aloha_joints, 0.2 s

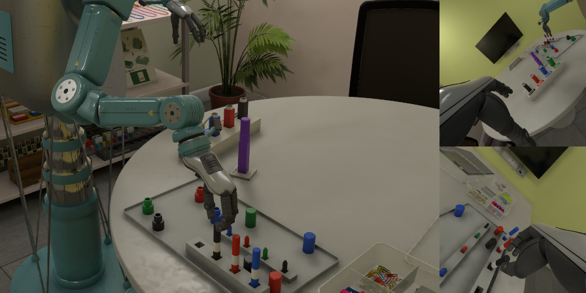R joints -36 14 85 97 27 -69 27, -68 -714 125, 0 0 -100, -14 -99 0, 26, tips 15 26 125, 21 67 126, 3 67 126. L joints 61 24 -60 88 90 -60 -41, 479 -11 234, 1 -26 -97, -4 97 -26, 96, tips 15 12 123, 21 -106 124, 4 -106 125. Torso joints 352. Base. Camera -721 -1360 747, 64 63 -45, 71 -70 2
[1.073, 0.427, -1.045, 1.537, 1.574, -1.040, -0.721, 1.00, 0.015, 0.012, 0.123, 0.021, -0.106, 0.124, 0.004, -0.106, 0.125, -0.622, 0.237, 1.482, 1.693, 0.467, -1.202, 0.475, 0.27, 0.015, 0.026, 0.125, 0.021, 0.067, 0.126, 0.003, 0.067, 0.126, 0.352, 0.000, 0.000, 0.000]

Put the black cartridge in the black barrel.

[1.073, 0.427, -1.044, 1.537, 1.575, -1.040, -0.721, 1.00, 0.015, 0.012, 0.123, 0.021, -0.106, 0.124, 0.004, -0.106, 0.125, -0.610, 0.232, 1.470, 1.671, 0.456, -1.174, 0.471, 0.27, 0.015, 0.026, 0.125, 0.021, 0.067, 0.126, 0.003, 0.066, 0.126, 0.352, 0.000, 0.000, 0.000]
